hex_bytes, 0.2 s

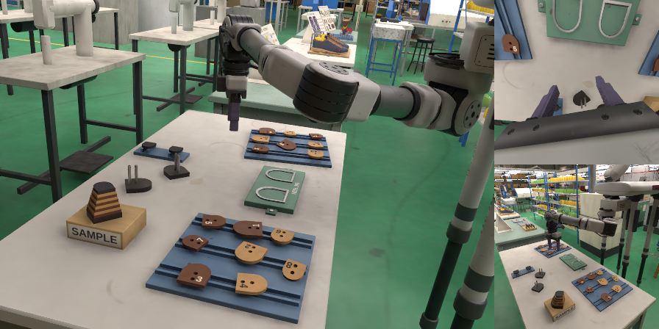R -9 334 1065, 1 100 1, 10 1 -99, 70. Base. Camera 494, 3 39 92, 100 -8 0

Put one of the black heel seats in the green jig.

5B98AA88A8147FC7735D1800800800
